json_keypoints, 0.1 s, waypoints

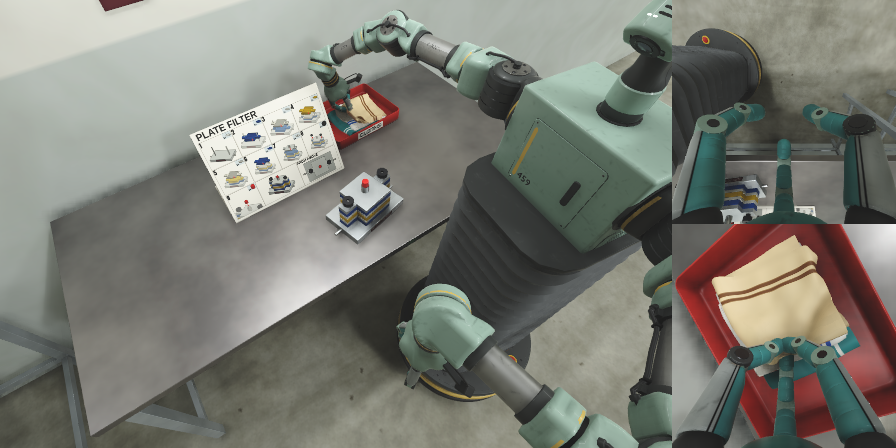R 181 -777 67, -41 -6 -91, 69 63 -35, 0, tips 0 -7 147, 6 0 146, -8 8 147. L 452 149 180, 0 0 -100, 78 63 0, 50, tips 0 33 147, 29 -17 147, -29 -16 147. Base. Camera 640 258 913, -19 -54 -82, -91 40 -5
{"right": {"points": [230.2, -769.1, 176.3, 174.3, -783.2, 70.6, 188.1, -770.5, 63.5], "thumb": [0.0, -6.6, 146.8], "index": [5.8, 0.2, 146.4], "middle": [-7.7, 8.2, 146.9]}, "left": {"points": [451.9, 149.4, 300.0, 479.0, 171.0, 179.9, 424.5, 127.1, 180.1], "thumb": [0.0, 32.9, 146.6], "index": [28.5, -16.8, 146.6], "middle": [-28.6, -16.4, 147.1]}, "base": [0.0, 0.0, 0.000]}

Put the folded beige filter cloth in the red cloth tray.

{"right": {"points": [236.1, -767.5, 166.8, 164.4, -796.3, 69.1, 210.8, -754.1, 45.6], "thumb": [0.0, 25.4, 122.5], "index": [-31.6, -18.3, 108.2], "middle": [28.9, -17.0, 109.2]}, "left": {"points": [451.4, 150.2, 300.2, 478.7, 171.9, 180.1, 423.8, 127.7, 180.3], "thumb": [0.0, 33.6, 146.9], "index": [28.3, -16.8, 146.6], "middle": [-29.1, -16.5, 147.0]}, "base": [-0.3, -0.3, 0.000]}
